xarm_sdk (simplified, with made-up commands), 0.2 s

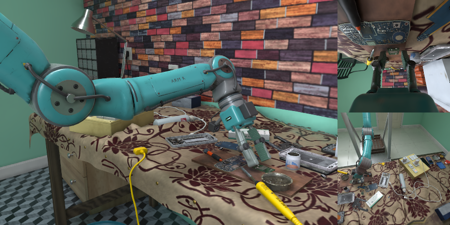R 993 -226 31, -3 -57 -82, 100 -5 0, 39. Camera 385 -571 303, 66 71 -23, 73 -68 -2
arm.set_servo_cartesian([993.1, -225.5, 30.9, 180.0, 34.9, 87.1])
arm.set_gripper_position(347)

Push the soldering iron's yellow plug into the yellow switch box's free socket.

arm.set_servo_cartesian([986.1, -205.1, 51.5, 179.1, 31.8, 86.1])
arm.set_gripper_position(373)
